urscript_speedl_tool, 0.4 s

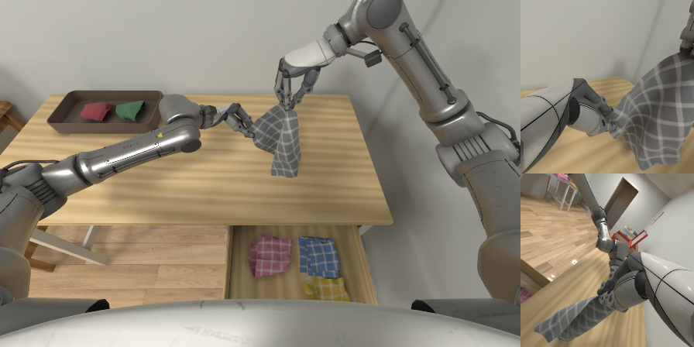R 71 359 452, -17 99 -2, -98 -17 -12, 0, tips 17 42 135, 26 54 136, 7 53 137, -11 52 131. L -28 508 499, 67 72 -16, -26 3 -96, 0, tips 17 -43 135, 26 -56 136, 7 -54 136, -11 -51 131. Base. Head 0 56. Camera 1520, 0 83 56, 100 0 0

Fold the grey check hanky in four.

speedl(in_tool([-0.016, -0.029, 0.025, 0.02, 0.02, -0.09]), a=5) # right
rq_move(255) # right
set_thumb([0.000, 0.000, 0.000]) # right
set_index([0.000, 0.000, 0.000]) # right
set_middle([0.000, 0.000, 0.000]) # right
set_ring([0.000, 0.000, 0.000]) # right
speedl(in_tool([-0.016, 0.014, -0.060, 0.07, -0.32, -0.06]), a=5) # left
rq_move(255) # left
set_thumb([0.000, 0.000, 0.000]) # left
set_index([0.000, 0.000, 0.000]) # left
set_middle([0.000, 0.000, 0.000]) # left
set_ring([0.000, 0.000, 0.000]) # left
set_base([0.000, 0.000, 0.000])
set_head([0.00, 0.00])
